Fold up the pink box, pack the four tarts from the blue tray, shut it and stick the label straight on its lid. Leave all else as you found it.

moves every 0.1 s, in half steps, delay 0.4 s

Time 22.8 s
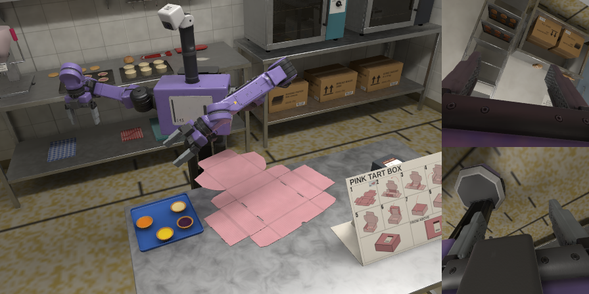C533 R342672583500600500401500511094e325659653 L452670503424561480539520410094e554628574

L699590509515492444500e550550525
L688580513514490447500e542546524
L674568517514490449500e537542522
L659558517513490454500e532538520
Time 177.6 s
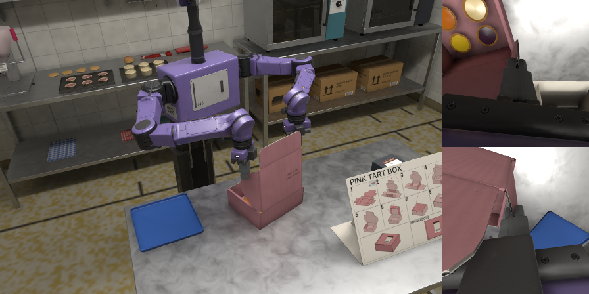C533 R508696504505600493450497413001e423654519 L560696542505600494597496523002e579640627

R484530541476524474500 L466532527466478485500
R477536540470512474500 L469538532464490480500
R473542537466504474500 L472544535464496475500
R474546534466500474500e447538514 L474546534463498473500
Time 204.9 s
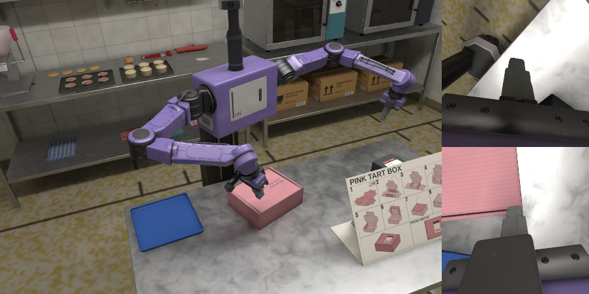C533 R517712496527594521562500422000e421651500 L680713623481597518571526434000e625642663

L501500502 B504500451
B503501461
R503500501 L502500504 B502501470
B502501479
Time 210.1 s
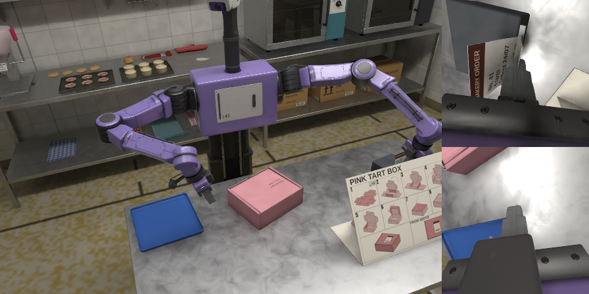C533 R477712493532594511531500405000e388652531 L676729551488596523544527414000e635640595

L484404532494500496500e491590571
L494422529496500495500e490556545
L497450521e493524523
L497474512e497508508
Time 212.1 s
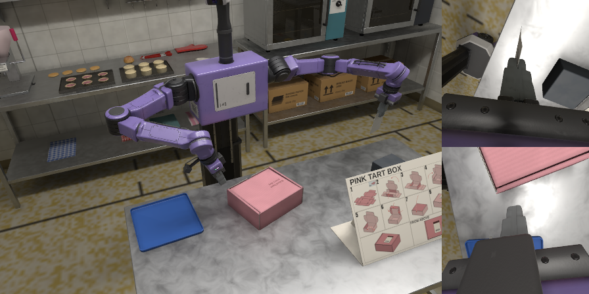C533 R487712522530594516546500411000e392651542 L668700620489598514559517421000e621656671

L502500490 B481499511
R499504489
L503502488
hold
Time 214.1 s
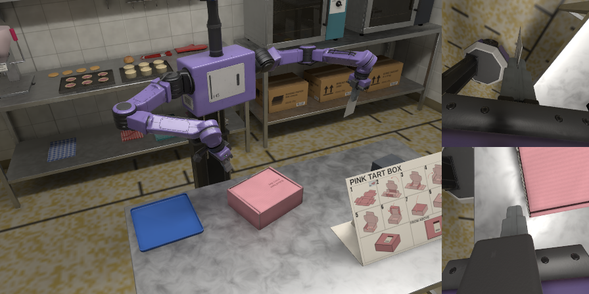C533 R493712539528594520558500418000e397651552 L650701657491598516551518416000e603655713

R540500435499498498500e555510481 L401502412504582503500
R537500438e558512481 L400502410504582503500
R532500447498498501500 L400504410503582501500
R525500459 L400504410503582501500
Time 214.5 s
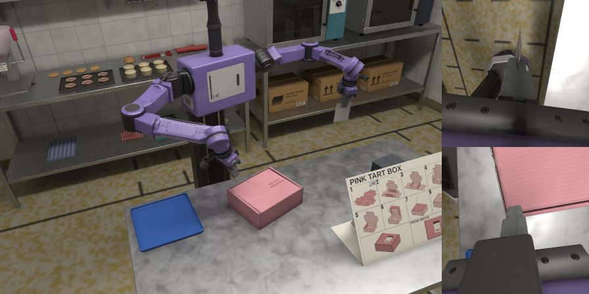C533 R501712527527594521559501419000e409651547 L632701640501598522502522402000e606647708

R515500475 L400504410502582499500
R508498489499500498500 L399502409502582499500
L399502409501584497500
R500500500 L396500408501584497500e492464400
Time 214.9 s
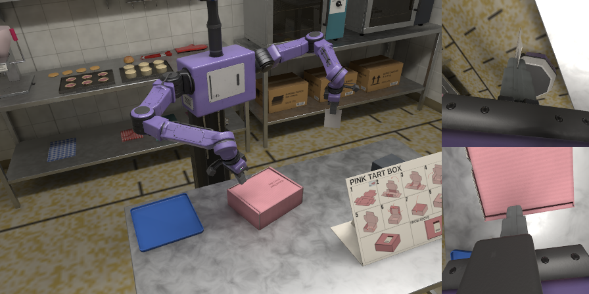C533 R506712518527594521560501420000e416653544 L617701627510597522461524411000e608636699

L396502408501584497500e489478397
L396502408502584499500
L397502405499586498500
L397502405499586498500
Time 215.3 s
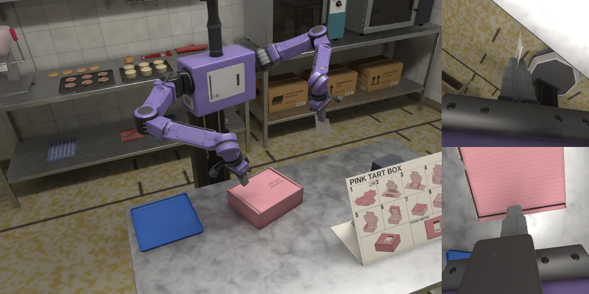C533 R508712516527594521560500420000e419653544 L600702611522596517425527440000e609625682

L395502404496588497500e471502407
L395502404496588497500e470514410
L393502405496588497500e470522414
L394502402496588497500e468526418
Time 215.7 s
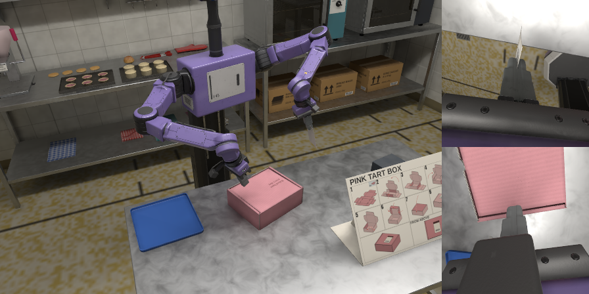C533 R508712516528594521560500420000e419653544 L583702595529596505406529484000e606621664

L394502402496588497500e465530421
L394504402493586494500e462534425
L395508404483574484500e450528422
L395512406468556471500e427518413
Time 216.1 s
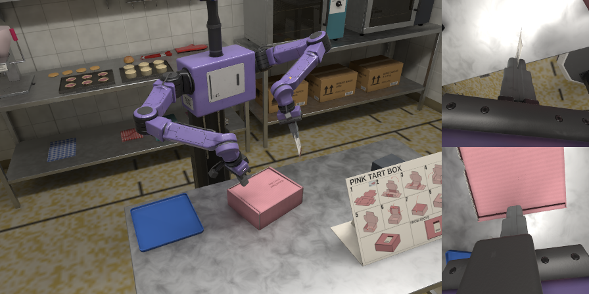C533 R508712516528594521560500420000e419653544 L565703579530595490411532533000e601622648

L398518407451532457500e400510401
L399522409433516448500e367512393
L400526410424506443500e336524392
L401526412420504443500e317548403
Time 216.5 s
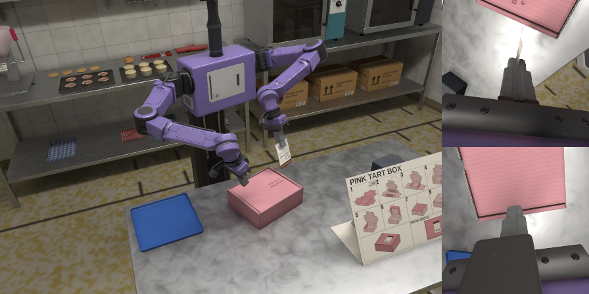C533 R508712516528594521560500420000e419653544 L546704561528591469441542569000e591628630

L404524415421504445500e329594424
R503500501 L411524425426504451500e361634449
R511502508 L435536451450504469500e414634477
R523506516 L465550477476502487500e463608496
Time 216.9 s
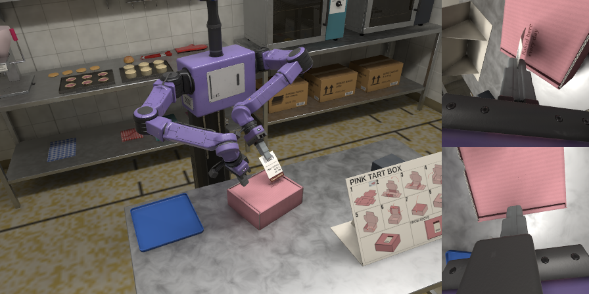C533 R508712516528594521560500420000e419653544 L530709545550559437465581548000e566632612

R535512528 L488556494498502501500e500580504
R545516534 L498558501508502507500e515560508
R548518537 L500548500511502510500e518548509
R550518536 L502538499511502510500e517532507
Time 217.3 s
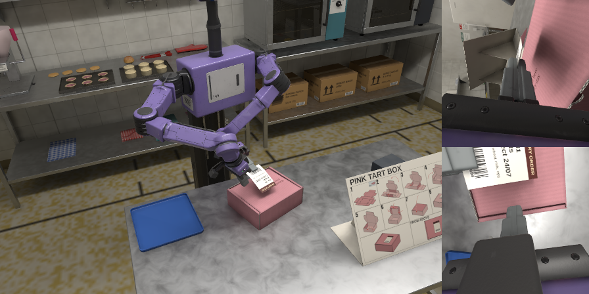C533 R509712517528594521560500420000e419653544 L518715535559525423486597520000e548652606

R541516531 L500528500511500510500e517524507
R532512525 L500520500511500508500e513516505
R518506516 Le511510504
hold
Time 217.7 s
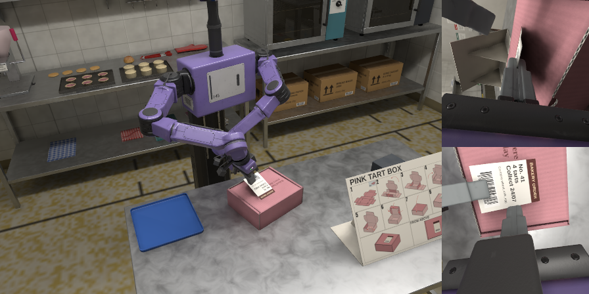C533 R516715522527594521560500420000e423654543 L518723535557530424482595524000e549660607

R504500503
hold
L500500500
hold
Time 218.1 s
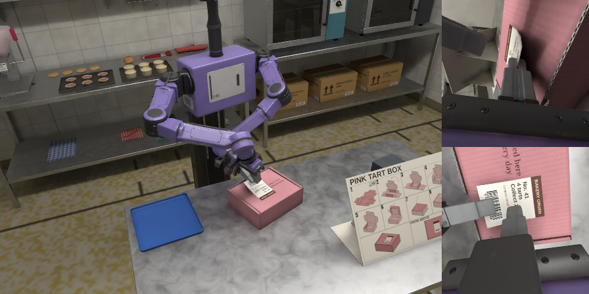C533 R521717526528594521560500420000e427655543 L518726535556537426478593530000e552664608

R515508495
R540522486
R557540480
R555554481
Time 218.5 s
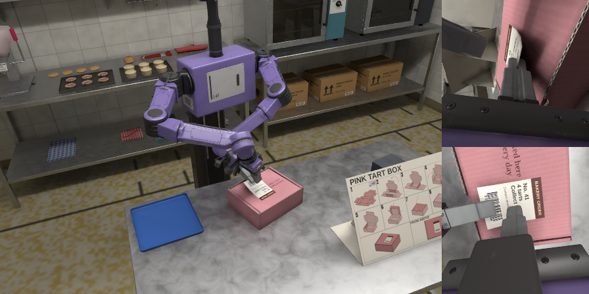C533 R521717526528594521560500420000e428655543 L517726535556537426478593530000e552664608

R540556486
R521546492
R507534497
R502524499
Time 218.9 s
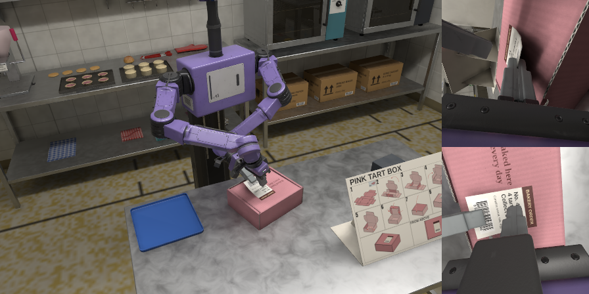C533 R528721524527594521560500420000e434656542 L517726535556537426478593530000e552664608

R500518500
hold
R500504500
R500494500e494500501
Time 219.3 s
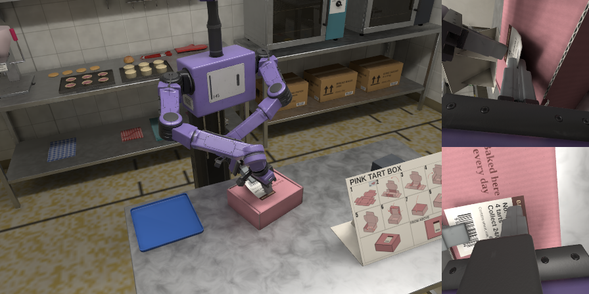C533 R531729522527594521560500420000e441660543 L518726535556537426478593530000e552664608

R494488510e482498500
R482484526e466496498
R476490534
R483502524
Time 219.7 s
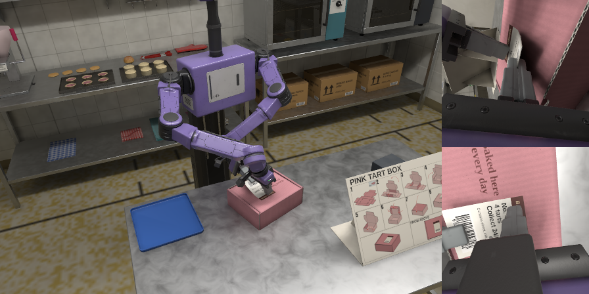C533 R531729522528594521560500420000e441660543 L517727535556537426478593530000e552664608

R492516511
R498522501 L502498499
R500518500 L502496499500500500512
R500512500
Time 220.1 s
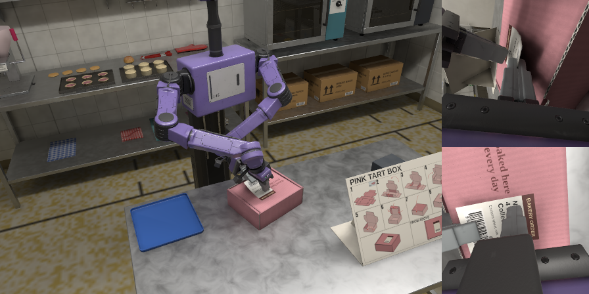C533 R529727526528594520560500420000e436660543 L518726535556537426478593530000e552663608

hold
hold
L497498504
L489492514
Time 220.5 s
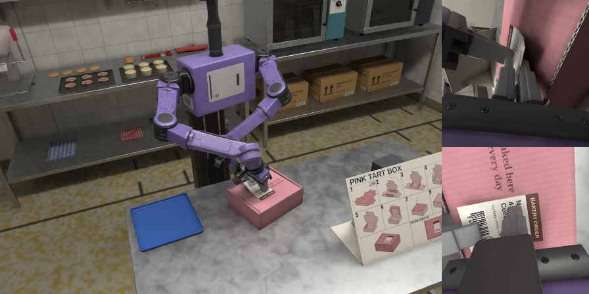C533 R528729527528594521560500420000e435661543 L518726535556537426478593530012e552663608

L478486528e503502501
L472480538e503504501
R500504500 L481480544e512504503
R500494500 L503478547e527498505
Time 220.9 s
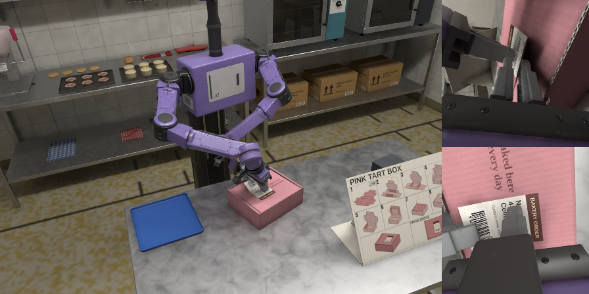C533 R528729527528594520560500420000e436661543 L517726536556537426478593530012e552663608

R494488510 L527476556e549492510
R482484526 L546472569e567486515
R478490533 L556468580e577488521
R483504524 L559464587e579490527
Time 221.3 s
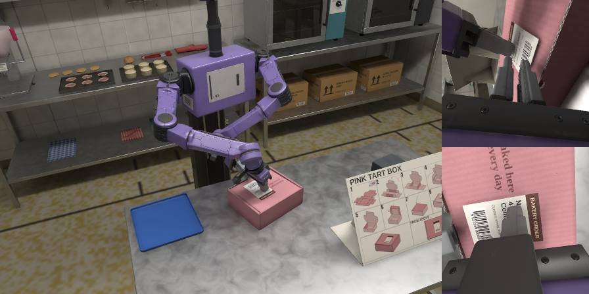C533 R528729527528594520560500420000e435661543 L513722544555537426478593530012e554663608

R492514511 L559464587e576490530
R499522503 L561466586e567468525
R500518500 L557470577e547444515
L546474564e525432506
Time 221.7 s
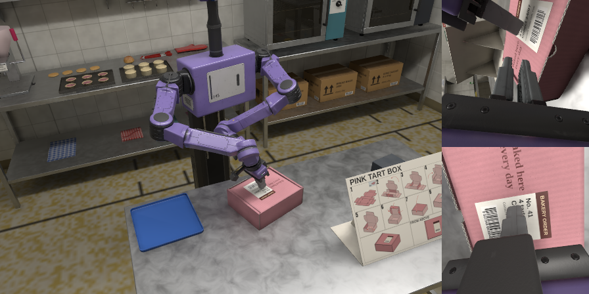C533 R525728531528594520560499420000e431659543 L521717557555537425478593530012e566661612

R498504501 L534482544502498499528e510442502
R498494501 L519492522e502462499
R492488511 Le497486499
R480484527
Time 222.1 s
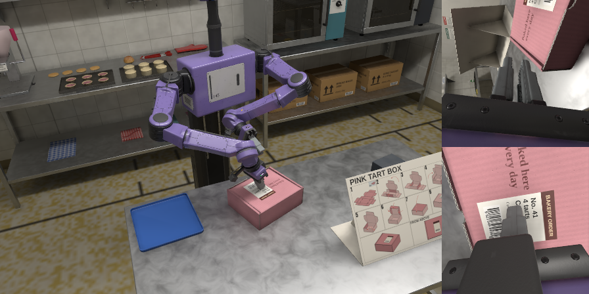C533 R525730531528594520560500420000e431660543 L530711569555537425478593530012e575656615

R476490534
R482504526
R493514512
R499520503 L502500499
